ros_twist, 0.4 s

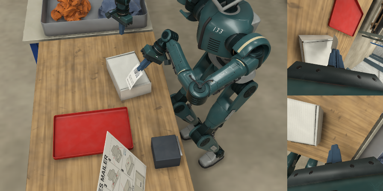R 406 -370 959, 9 0 -100, 31 -95 3, 0. L 460 -39 999, 66 -10 -74, 73 -12 67, 0. Base. Camera 947 946 2112, -29 -57 -77, -89 45 0

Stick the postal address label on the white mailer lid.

right_twist: {linear: {x: 0.000, y: 0.000, z: 0.000}, angular: {x: 0.00, y: 0.00, z: 0.00}}
right_gripper: {position: 0.000}
left_twist: {linear: {x: 0.017, y: -0.228, z: -0.009}, angular: {x: -0.02, y: -0.10, z: 0.10}}
left_gripper: {position: 0.000}
cmd_vel: {linear: {x: 0.000, y: 0.000}, angular: {z: 0.000}}
